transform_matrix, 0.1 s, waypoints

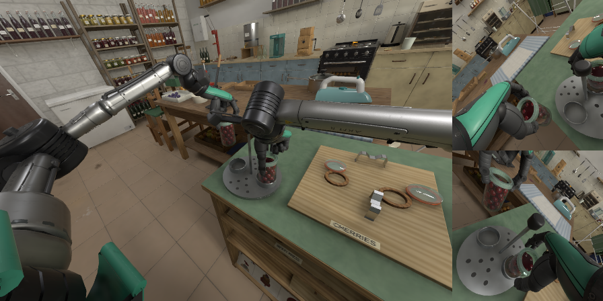R 508 166 95, 1 -1 -100, 99 15 0, 70, tips 15 4 124, 24 89 125, 6 89 125, -10 40 63, -21 40 57. L 580 338 154, -1 0 -100, -90 43 1, 46, tips 15 -17 124, 24 -78 125, 6 -78 125, -10 -43 55, -22 -42 51. Base. Camera 191 51 381, 64 50 -58, 53 -84 -14
right matrix: -0.153 0.988 0.006 0.508 0.988 0.154 -0.008 0.166 -0.009 0.004 -1.000 0.095; gripper: 0.070; thumb: 0.015 0.004 0.124; index: 0.024 0.089 0.125; middle: 0.006 0.089 0.125; ring: -0.010 0.040 0.063; little: -0.021 0.040 0.057
left matrix: -0.435 -0.901 -0.010 0.580 -0.901 0.435 -0.001 0.338 0.005 0.009 -1.000 0.154; gripper: 0.046; thumb: 0.015 -0.017 0.124; index: 0.024 -0.078 0.125; middle: 0.006 -0.078 0.125; ring: -0.010 -0.043 0.055; little: -0.022 -0.042 0.051
base: 0.000 0.000 0.000

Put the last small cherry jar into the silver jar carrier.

right matrix: -0.155 0.988 -0.004 0.508 0.988 0.155 -0.005 0.166 -0.005 -0.005 -1.000 0.137; thumb: 0.015 0.005 0.124; index: 0.024 0.090 0.125; ring: -0.010 0.040 0.066; little: -0.021 0.040 0.059
left matrix: -0.430 -0.903 -0.010 0.580 -0.903 0.430 -0.001 0.338 0.005 0.009 -1.000 0.154; gripper: 0.032; thumb: 0.018 -0.048 0.116; index: 0.022 -0.061 0.122; middle: 0.006 -0.061 0.121; little: -0.021 -0.042 0.051
